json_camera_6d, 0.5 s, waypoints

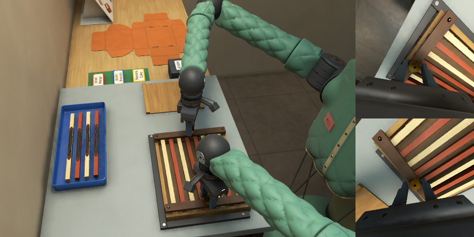R 45 37 1317, 0 75 66, -24 65 -73, 35. L 91 238 1093, -1 74 67, -51 -58 64, 35. Camera 966, 0 -75 -67
{"right": {"position": [0.045, 0.037, 1.317], "rotation": [0.971, 0.160, -0.177, -0.239, 0.645, -0.726], "gripper": 0.035}, "left": {"position": [0.091, 0.238, 1.093], "rotation": [-0.862, 0.336, -0.379, -0.506, -0.580, 0.638], "gripper": 0.035}}

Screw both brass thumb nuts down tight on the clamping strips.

{"right": {"position": [0.045, 0.037, 1.317], "rotation": [0.664, -0.496, 0.559, 0.748, 0.443, -0.495], "gripper": 0.035}, "left": {"position": [0.091, 0.238, 1.093], "rotation": [0.045, 0.668, -0.743, -0.999, 0.026, -0.037], "gripper": 0.035}}
